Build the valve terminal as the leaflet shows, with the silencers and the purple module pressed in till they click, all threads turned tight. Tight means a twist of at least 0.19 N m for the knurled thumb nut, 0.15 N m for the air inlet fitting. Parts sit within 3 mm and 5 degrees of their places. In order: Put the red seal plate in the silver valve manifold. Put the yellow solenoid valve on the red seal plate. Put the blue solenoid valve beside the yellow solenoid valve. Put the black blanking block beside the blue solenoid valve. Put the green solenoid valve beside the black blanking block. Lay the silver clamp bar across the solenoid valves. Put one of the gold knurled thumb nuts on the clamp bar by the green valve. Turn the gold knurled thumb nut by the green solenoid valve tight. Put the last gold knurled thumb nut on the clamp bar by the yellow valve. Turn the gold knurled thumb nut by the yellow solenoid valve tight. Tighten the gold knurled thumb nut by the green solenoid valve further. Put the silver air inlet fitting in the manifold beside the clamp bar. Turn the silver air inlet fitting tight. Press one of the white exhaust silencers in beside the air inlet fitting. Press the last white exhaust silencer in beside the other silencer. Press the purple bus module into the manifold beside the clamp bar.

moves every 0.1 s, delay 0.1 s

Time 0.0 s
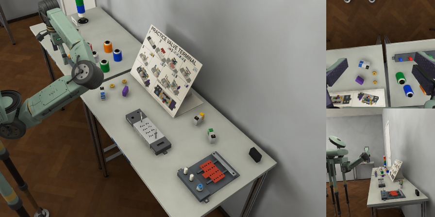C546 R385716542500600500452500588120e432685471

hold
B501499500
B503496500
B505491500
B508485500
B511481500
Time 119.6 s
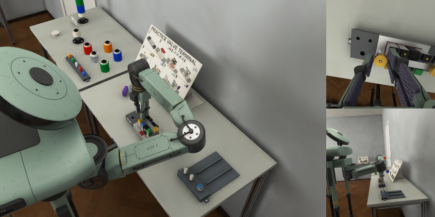C546 R479753489500600500580500440031e528706415

R499500500500438500500
R500500500500440500500e500501501
R500500500500439500500e500499499
R501500500500439500500
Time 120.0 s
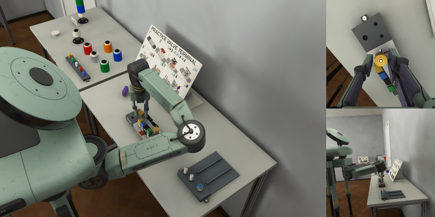C546 R478753489500600500598500522031e528707415

R500500500500440500500e499497500
R500500500500438500500
R500500499500439500500e499495498
R500500500500440500500e500498499
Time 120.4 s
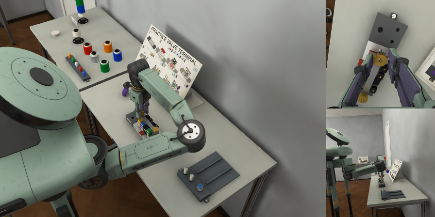C546 R479753489500600500545500589031e528707415

R501500500500439500500e500498499
R500500500500440500500e500500500
R500501500500438500500
R500500500500440500500e500499499
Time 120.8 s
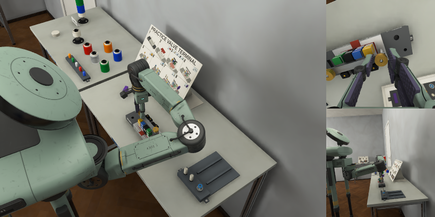C546 R479753489500600500460500592031e528706415

R500500500500438500500e500499499
R500499500500439500500e499495499
R500500501500440500500e499498501
R500500501500442500500
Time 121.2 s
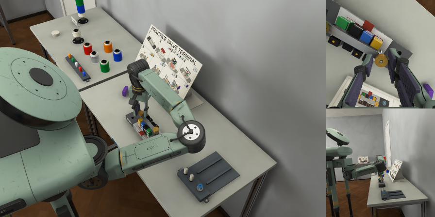C546 R479753489500600500404500529031e528707415

R500500500500456500500
R500500500500476500469
R500500500500512500500
R500500500500543500500
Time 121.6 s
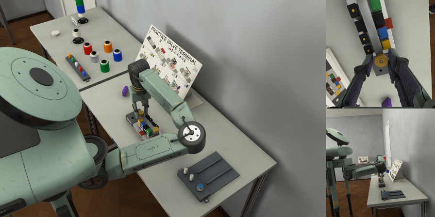C546 R479753489500600500406500467031e529709416

R500500500500560500500
R501500500500562500500
R501500500500563500500
R501500500500563500500
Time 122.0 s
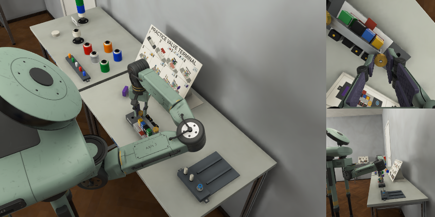C546 R479753489500600500408500538023e528703414

R500500500499563500500e496485497
R500500500499563500500e497490498
R500500499500562500500e499499500
R501500499500561499500e499498500
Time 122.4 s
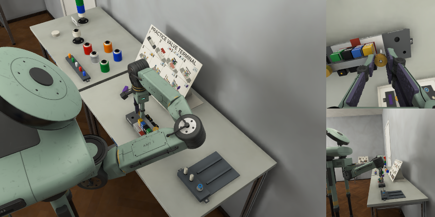C546 R478753489499600500472500596023e526696412

R501500499499554500500e500499500
R501500499500545500500e501503501
R500500500500541500500
R500500500499540500500e498495500
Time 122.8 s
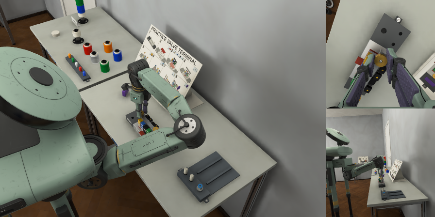C546 R478753489500600500547500588023e526697412

R500500499499540500500e500503502
R501500499499540500500
R501500499500540500500e498495499
R500500499500539500500e501502500
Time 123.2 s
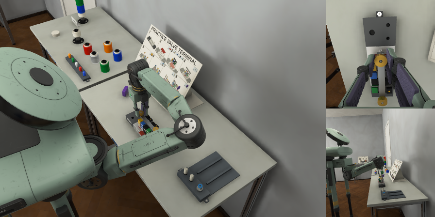C546 R478753489500600500588500548023e526696412

R500500500499540500500e501503502
R500500500499540500500e499499502
R500500500500540500500e501504501
R501500500500540500500
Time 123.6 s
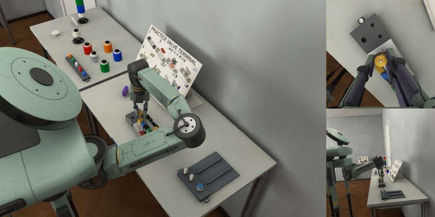C546 R478753489500600500600500493023e526695412

R501500500500539500500e498494499
R500500500500540500500e501502500
R501500500500539500500e501504501
R500500500500539500500
